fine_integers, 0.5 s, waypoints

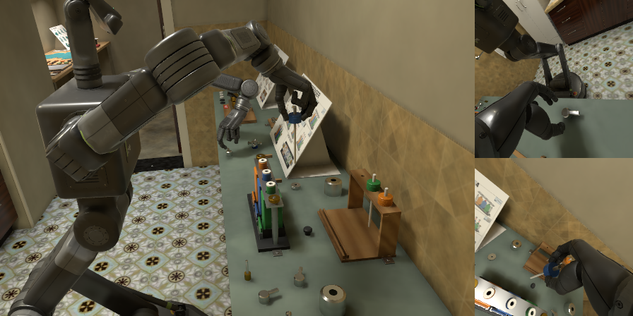R 516 -59 1140, 1 0 -100, 100 0 1, 26, tips 15 26 124, 23 67 125, 7 68 125, -10 43 56, -22 42 51. L 362 410 878, 0 0 -100, 82 57 0, 46, tips 15 -17 124, 24 -77 126, 6 -77 125, -10 -40 66, -21 -39 60. Base. Camera 315 -964 1470, 5 90 -43, 99 -8 -7
51571,-5950,114041,22132,22206,49,2575,1501,2650,12399,2347,6686,12513,654,6764,12508,-1036,4300,5562,-2178,4153,5088,36154,40970,87768,-14577,-27825,21,4580,1522,-1659,12441,2354,-7733,12575,649,-7744,12543,-1006,-4015,6577,-2119,-3930,5971,0,0,0

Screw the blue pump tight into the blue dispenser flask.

44139,-5020,113419,22280,22177,61,1116,1558,3988,12100,2245,5970,12329,622,6021,12234,-1013,4251,5572,-2115,4099,5152,36128,40937,87802,-14579,-27826,8,4642,1532,-1583,12458,2351,-7738,12572,646,-7725,12539,-1015,-4046,6577,-2161,-3943,5912,0,3,2
